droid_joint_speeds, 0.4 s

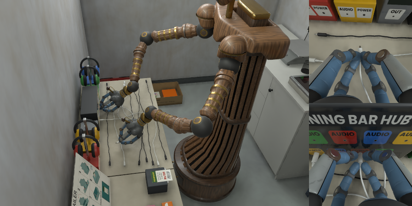R joints 27 77 -119 93 12 -61 -121, 857 -66 53, 81 1 -59, -41 -71 -57, 17, tips 0 -22 179, 20 0 179, -2 16 175, -16 1 176. L joints 59 77 -119 114 17 -59 -137, 740 285 57, 69 4 -72, 55 -67 49, 4, tips 0 10 178, 10 0 177, 2 -13 178, -12 2 179. Torso joints 415. Base. Camera 724 1539 1381, -12 -76 -63, -99 15 1

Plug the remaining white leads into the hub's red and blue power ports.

[0.02, 0.01, 0.00, 0.05, -0.01, -0.03, 0.01, 0.90, 0.000, 0.000, 0.000, 0.000, 0.000, 0.000, 0.002, 0.018, 0.007, -0.016, -0.002, 0.008, -0.09, 0.00, 0.12, 0.16, 0.02, -0.23, 0.03, 1.00, 0.000, 0.000, 0.000, 0.000, 0.000, 0.000, 0.000, 0.000, 0.000, 0.000, 0.000, 0.000, 0.001, 0.001, 0.000, 0.002]
